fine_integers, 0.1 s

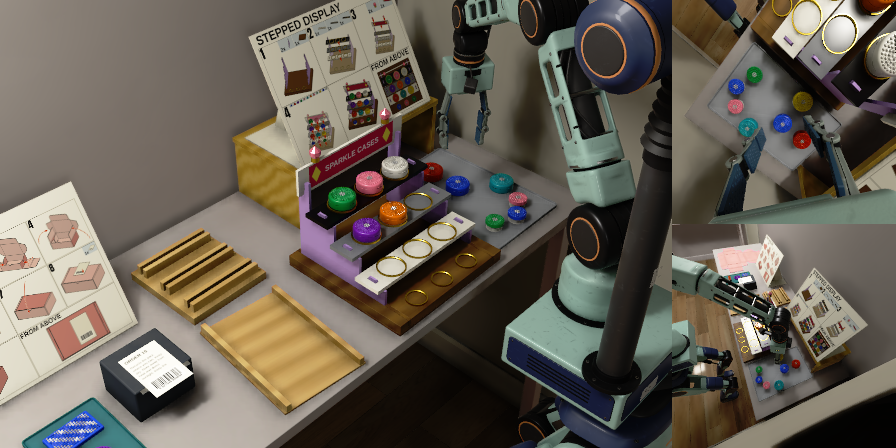R 518 -249 177, -1 0 -100, 54 84 0, 68. Base. Camera -464 1112 1206, 56 -56 -61, -71 -70 -1
51809,-24916,17655,-8862,-30078,-31,6773,0,0,0

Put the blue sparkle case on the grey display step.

53710,-27538,13855,-9278,-30032,33,6778,-2,2,0
